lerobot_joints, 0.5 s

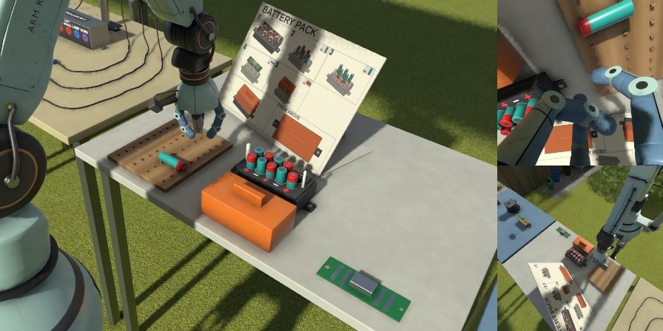R joints -4 18 121 1 26 -35, 422 31 99, 13 2 -99, 78 62 11, 33, tips 0 28 102, 20 11 146, -19 11 147. Torso joints 271. Base. Camera -210 -535 662, 66 45 -60, 60 -80 6
{"j1.pos": -3.6, "j2.pos": 17.5, "j3.pos": 121.2, "j4.pos": 0.5, "j5.pos": 25.7, "j6.pos": -35.0, "grip.pos": 23, "thumb_x.pos": 0.0, "thumb_y.pos": 28.5, "thumb_z.pos": 102.5, "index_x.pos": 19.8, "index_y.pos": 11.4, "index_z.pos": 146.2, "middle_x.pos": -19.5, "middle_y.pos": 11.1, "middle_z.pos": 146.6, "t1.pos": 270.9, "forward.pos": 0.0, "left.pos": 0.0, "turn_left.pos": 0.0}

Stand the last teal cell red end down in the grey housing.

{"j1.pos": -23.8, "j2.pos": 27.8, "j3.pos": 110.0, "j4.pos": -31.0, "j5.pos": 52.4, "j6.pos": -29.8, "grip.pos": 23, "thumb_x.pos": 0.0, "thumb_y.pos": 28.4, "thumb_z.pos": 102.8, "index_x.pos": 19.7, "index_y.pos": 11.4, "index_z.pos": 146.3, "middle_x.pos": -19.4, "middle_y.pos": 11.1, "middle_z.pos": 146.7, "t1.pos": 270.9, "forward.pos": -0.2, "left.pos": 0.0, "turn_left.pos": 0.0}
